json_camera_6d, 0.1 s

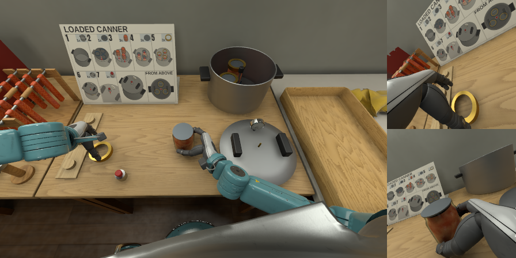R -33 45 563, -84 0 53, 34 -78 53, 67, tips 15 8 124, 24 89 125, 7 91 125. L -333 54 528, 0 57 82, 50 71 -49, 91, tips 15 6 125, 24 -100 126, 6 -100 126. Base. Camera 1322, 0 -57 -82
{"right": {"position": [-0.033, 0.045, 0.563], "rotation": [-0.413, -0.630, -0.658, 0.340, -0.777, 0.530], "gripper": 0.067, "thumb": [0.015, 0.008, 0.124], "index": [0.024, 0.089, 0.125], "middle": [0.007, 0.091, 0.125]}, "left": {"position": [-0.333, 0.054, 0.528], "rotation": [0.865, -0.415, 0.282, 0.502, 0.712, -0.491], "gripper": 0.091, "thumb": [0.015, 0.006, 0.125], "index": [0.024, -0.100, 0.126], "middle": [0.006, -0.100, 0.126]}, "base": [0.000, 0.000, 0.000]}

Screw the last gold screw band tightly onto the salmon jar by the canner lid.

{"right": {"position": [-0.033, 0.045, 0.563], "rotation": [-0.413, -0.630, -0.658, 0.340, -0.777, 0.530], "gripper": 0.052, "thumb": [0.016, 0.033, 0.121], "index": [0.023, 0.078, 0.125], "middle": [0.006, 0.076, 0.123]}, "left": {"position": [-0.332, 0.064, 0.544], "rotation": [0.865, -0.415, 0.282, 0.502, 0.712, -0.491], "gripper": 0.091, "thumb": [0.015, 0.006, 0.125], "index": [0.024, -0.100, 0.125], "middle": [0.006, -0.100, 0.126]}, "base": [0.000, 0.000, 0.000]}
